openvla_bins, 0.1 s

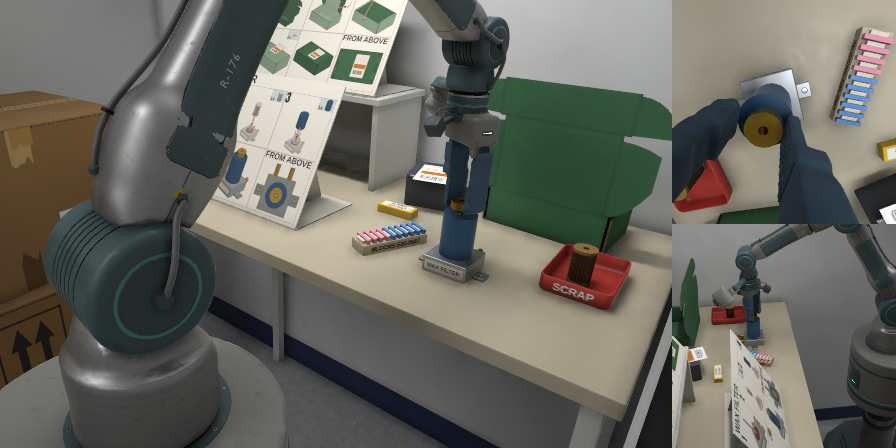R 201 -43 871, -3 92 40, -35 -38 86, 42. Camera 432, 3 -91 -41

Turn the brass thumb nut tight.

125 129 126 131 87 111 120
